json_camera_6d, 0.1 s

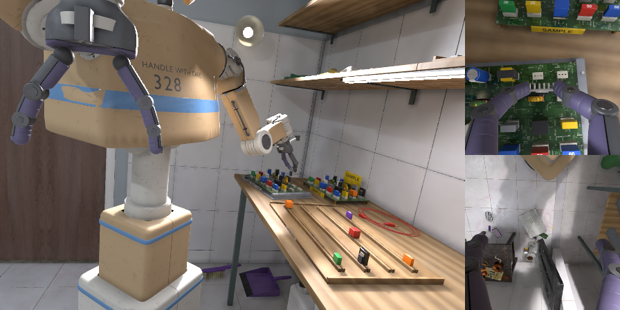R -166 -21 339, -11 98 19, 98 7 20, 126, tips 0 -74 146, 0 74 147. L 279 61 1344, 38 85 37, 38 22 -90, 23, tips 0 19 145, 0 -20 146. Base. Camera 1204, 11 -97 -19
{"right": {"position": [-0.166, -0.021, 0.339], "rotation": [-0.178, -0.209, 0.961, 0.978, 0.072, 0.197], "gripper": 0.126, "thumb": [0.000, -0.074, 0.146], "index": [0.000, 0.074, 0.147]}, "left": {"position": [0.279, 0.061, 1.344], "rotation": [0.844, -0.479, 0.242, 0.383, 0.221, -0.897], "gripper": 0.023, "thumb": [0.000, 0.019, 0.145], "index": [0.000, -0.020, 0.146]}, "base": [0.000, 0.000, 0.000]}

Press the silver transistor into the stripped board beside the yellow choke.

{"right": {"position": [-0.166, -0.020, 0.339], "rotation": [-0.178, -0.210, 0.961, 0.978, 0.072, 0.197], "gripper": 0.126, "thumb": [0.000, -0.074, 0.146], "index": [0.000, 0.074, 0.147]}, "left": {"position": [0.276, 0.060, 1.354], "rotation": [0.841, -0.480, 0.250, 0.391, 0.219, -0.894], "gripper": 0.008, "thumb": [0.000, -0.004, 0.134], "index": [0.000, 0.015, 0.128]}, "base": [0.000, 0.000, 0.000]}
